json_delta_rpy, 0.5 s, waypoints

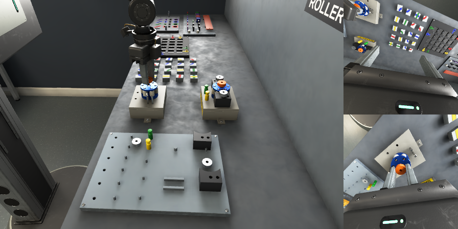R 513 -4 100, 0 0 -100, 47 88 0, 26. L 590 229 332, 0 0 -100, 0 100 0, 110. Base. Camera 573 -646 449, 2 79 -62, 100 -3 -2

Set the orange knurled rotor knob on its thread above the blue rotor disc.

{"right": {"position": {"x": 0.0, "y": 0.2, "z": -8.5}, "rotation": {"roll": 0.1, "pitch": 0.0, "yaw": 14.4}, "grip": 0.00}, "left": {"position": {"x": -0.1, "y": -0.3, "z": 0.1}}, "base": {"forward": 0.1, "left": 0.0, "turn_left": 0.0}}
